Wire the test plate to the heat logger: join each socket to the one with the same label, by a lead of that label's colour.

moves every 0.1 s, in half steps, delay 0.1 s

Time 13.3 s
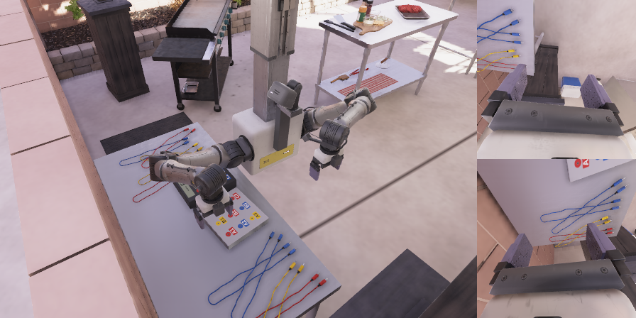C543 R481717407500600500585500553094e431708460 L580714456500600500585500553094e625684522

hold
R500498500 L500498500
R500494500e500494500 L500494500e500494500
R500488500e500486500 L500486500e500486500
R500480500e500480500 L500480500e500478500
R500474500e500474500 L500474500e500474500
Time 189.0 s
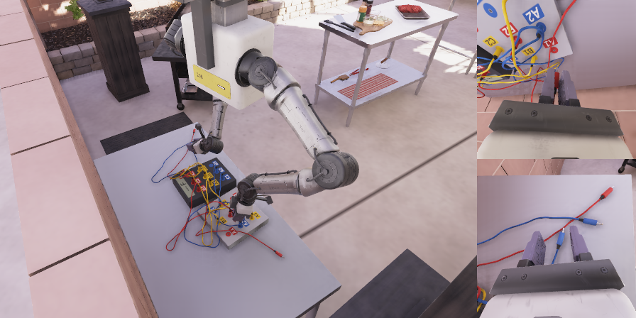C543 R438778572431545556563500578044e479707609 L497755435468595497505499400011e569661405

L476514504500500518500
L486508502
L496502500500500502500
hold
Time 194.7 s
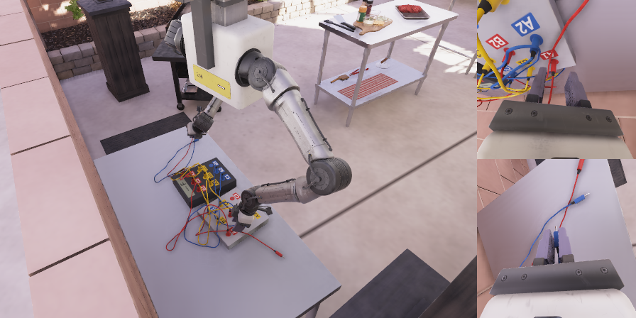C543 R441757569459578547590527534011e492694616 L499766434465594496504498400039e567669407

R512464484470520498500 L532448486494508466500
R516470480470520498500 L532450488494508464500
R520480474470520500500 L536454488494508464500
R524488470470520500500 L538460484494508464500
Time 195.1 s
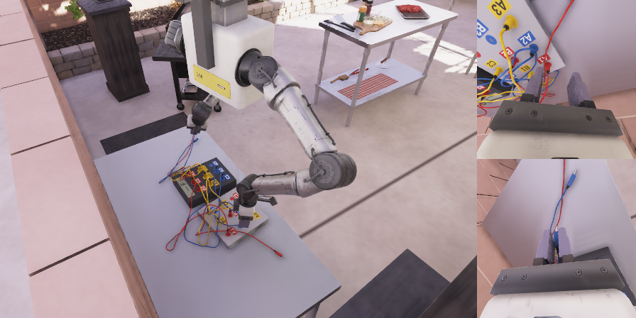C543 R445750565466588534594531512011e497688619 L506755432490599494496493400044e567660404

R526496466470520498500 L542472480494508464500
R528502462470520498500 L544484479492510464500e488490490
R530504460470520498500 L548490477492508464500e486494492
R530504460470520500500 L550494475494508464500
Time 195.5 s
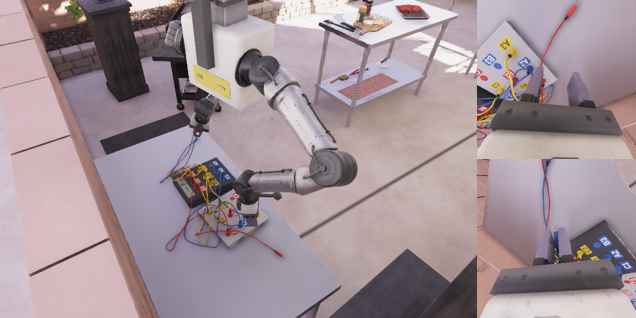C543 R451749557472594518595531490011e503684617 L516749427517598488487490401044e567656402

R530504460470522500500 L550500475494508464500
R528504460470522498500e504490506 L548504477492508464500
R526508462470520498500e476504526 L542512480492508464500
R526514464470518498500e462514534 L534524484494508464500
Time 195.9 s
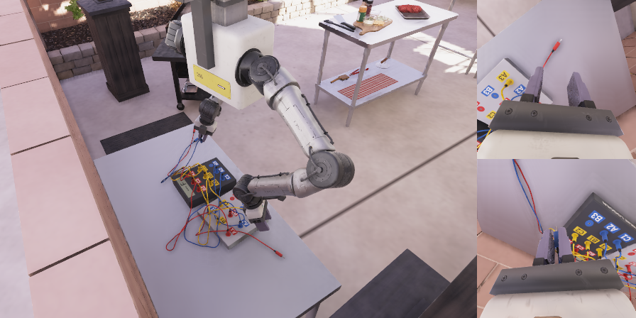C543 R458750547474597498591524465011e504681618 L528750422545587481477491403044e563657401

R524520464468520500500e456518531 L528536486494510464500
R524526464468520500500e456518525 L526544488492510464500
R522530468470520498500e466516516 L524548492492508464500
R522532470472520498500e486510504 L522548492492508464500
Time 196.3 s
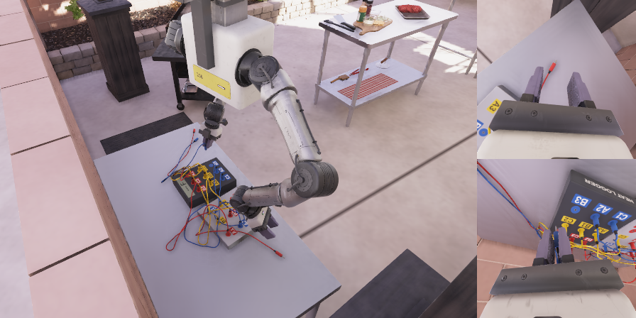C543 R463755540473595482585514450011e498684622 L533757419563573474469493405044e555664400

R520534474474518498500e504504494 L520548490494508466500
R516538476478514498500e512502486 L520548490494508466500
R512538482484510500500e510506484 L516550494494506472500
R508534488488508500500e506508486 L512552496496506478500
